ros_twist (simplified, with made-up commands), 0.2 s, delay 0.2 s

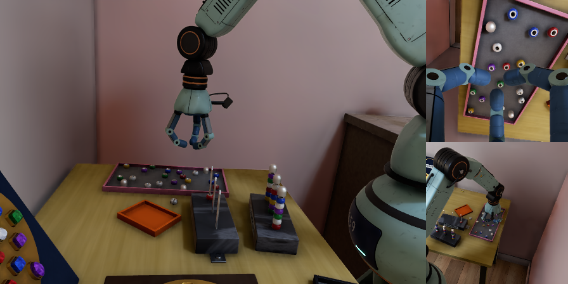R 447 -147 903, 0 -1 -100, 9 100 -1, 19, tips 0 -17 133, 15 9 133, -15 9 132. Base. Camera 344 601 1150, 6 -95 -29, -99 -9 9

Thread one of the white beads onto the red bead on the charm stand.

twist: {linear: {x: -0.040, y: -0.014, z: -0.091}, angular: {x: 0.04, y: 0.00, z: 0.00}}
gripper: {position: 0.018}
thumb: {thumb_x: 0.000, thumb_y: 0.000, thumb_z: 0.000}
index: {index_x: 0.000, index_y: 0.000, index_z: 0.000}
middle: {middle_x: 0.000, middle_y: 0.000, middle_z: 0.000}
cmd_vel: {linear: {x: 0.000, y: 0.000}, angular: {z: 0.00}}
